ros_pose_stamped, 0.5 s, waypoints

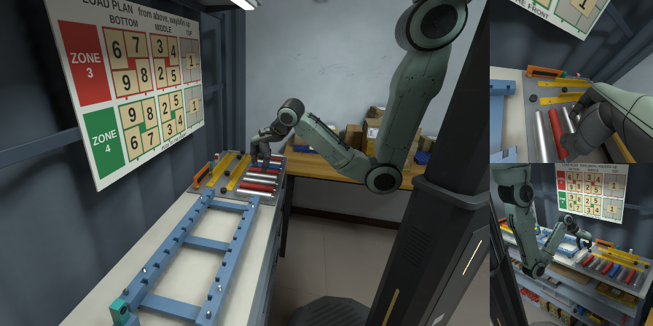R 393 272 993, -1 3 -100, 100 9 -1, 20, tips 19 29 149, 20 83 150, 8 52 90, -13 49 80. Base. Camera -343 676 1385, 83 -38 -41, -41 -91 2
pose: {position: {x: 0.3931, y: 0.2722, z: 0.9931}, orientation: {x: -0.674, y: -0.739, z: -0.008, w: 0.014}}
gripper: {position: 0.0197}
thumb: {thumb_x: 0.0195, thumb_y: 0.0290, thumb_z: 0.1487}
index: {index_x: 0.0203, index_y: 0.0831, index_z: 0.1501}
middle: {middle_x: 0.0079, middle_y: 0.0525, middle_z: 0.0898}
ring: {ring_x: -0.0132, ring_y: 0.0486, ring_z: 0.0798}
base: {forward: 0.0000, left: 0.0000, turn_left: 0.000}

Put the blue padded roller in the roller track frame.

pose: {position: {x: 0.5292, y: 0.1765, z: 0.9486}, orientation: {x: -0.855, y: -0.519, z: -0.011, w: -0.007}}
gripper: {position: 0.0199}
thumb: {thumb_x: 0.0190, thumb_y: 0.0284, thumb_z: 0.1488}
index: {index_x: 0.0200, index_y: 0.0835, index_z: 0.1501}
middle: {middle_x: 0.0078, middle_y: 0.0524, middle_z: 0.0901}
ring: {ring_x: -0.0132, ring_y: 0.0485, ring_z: 0.0791}
